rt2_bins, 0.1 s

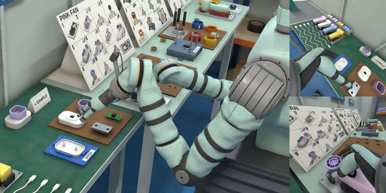R 542 -216 68, 77 18 -62, 21 -98 -1, 36, tips 13 5 105, 13 71 105, 5 37 55. L 486 178 174, 51 -56 -65, -36 -83 43, 81, tips 13 10 103, 18 -89 104, 3 -90 105. Base. Camera -34 1239 897, 29 -82 -50, -92 -38 10

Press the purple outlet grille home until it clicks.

0 128 128 131 128 128 128 143 128 128 128 128 128 128 128 128 128 128 128 128 128 128 128 0 128 128 128 128 128 128 128 128 128 128 128 128
